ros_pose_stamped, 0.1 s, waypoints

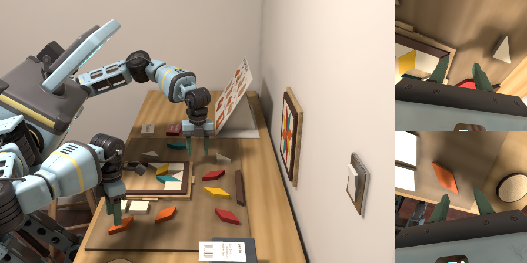R 369 -343 899, 1 0 -100, 47 -88 0, 52. L 608 85 890, -1 0 -100, 99 10 -1, 51. Base. Camera 594 -1408 1600, 1 92 -39, 100 -1 -1
right_pose: {position: {x: 0.3685, y: -0.3428, z: 0.8991}, orientation: {x: -0.970, y: -0.245, z: -0.003, w: 0.000}}
right_gripper: {position: 0.0523}
left_pose: {position: {x: 0.6081, y: 0.0849, z: 0.8900}, orientation: {x: -0.671, y: -0.742, z: 0.003, w: 0.005}}
left_gripper: {position: 0.0510}
base: {forward: 0.0000, left: 0.0000, turn_left: 0.000}

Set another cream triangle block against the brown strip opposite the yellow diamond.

right_pose: {position: {x: 0.3684, y: -0.3431, z: 0.8995}, orientation: {x: -0.970, y: -0.245, z: -0.003, w: 0.000}}
left_pose: {position: {x: 0.6431, y: 0.1029, z: 0.8905}, orientation: {x: -0.563, y: -0.827, z: 0.000, w: 0.002}}
base: {forward: 0.0002, left: 0.0004, turn_left: 0.001}
